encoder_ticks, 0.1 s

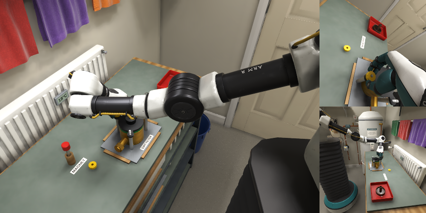R joints 54 8 27 -26 -102 123, 528 -408 126, 0 0 -100, -66 -75 0, 21, tips 15 29 124, 24 65 125, 6 65 125, -10 43 55, -22 42 50. Torso joints 447. Base. Camera 336 234 756, 3 -74 -67, -100 -6 2
2659,2136,2355,1750,889,3452,21,15,29,124,24,65,125,6,65,125,-10,43,55,-22,42,50,447,0,0,2048

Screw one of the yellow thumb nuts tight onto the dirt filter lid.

2576,2133,2505,1717,891,3320,30,15,24,124,24,71,125,6,71,125,-10,43,56,-21,41,51,447,0,0,2048
